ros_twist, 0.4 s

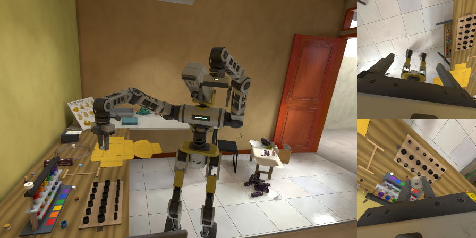R 540 -422 276, 0 0 -100, 25 97 0, 28. L 440 77 531, 0 0 -100, 0 -100 0, 110. Base. Camera 1347 97 693, -95 -18 -27, -21 98 7

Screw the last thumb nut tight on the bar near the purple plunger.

right_twist: {linear: {x: 0.000, y: 0.000, z: 0.000}, angular: {x: 0.00, y: 0.00, z: 0.00}}
right_gripper: {position: 0.021}
left_twist: {linear: {x: 0.000, y: 0.000, z: 0.000}, angular: {x: 0.00, y: 0.00, z: 0.00}}
left_gripper: {position: 0.110}
cmd_vel: {linear: {x: 0.281, y: -0.028}, angular: {z: -0.498}}
